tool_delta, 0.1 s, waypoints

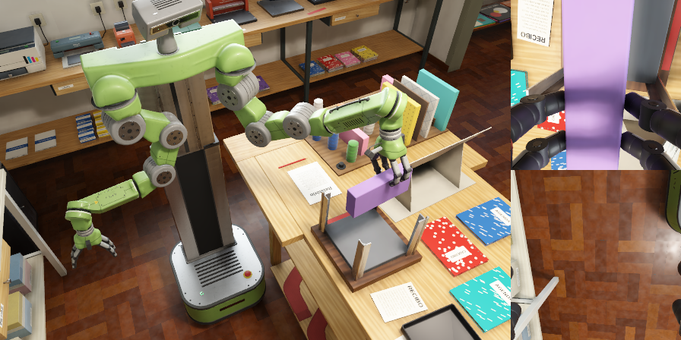R -697 1264 835, -11 99 -8, 91 14 40, 126, tips 18 -74 147, 18 74 147, -18 74 147, -18 -74 147. L 371 886 845, 14 98 -15, -44 20 87, 39, tips 18 28 145, 18 -28 145, -18 -28 146, -18 28 146. Base. Camera 2070, -4 70 71, 100 6 0

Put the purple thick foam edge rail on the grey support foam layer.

R501501499t500500500i500500500m500500500r500500500 L508488530502503497486t500495499i500506498m500505499r500492498 B501500500
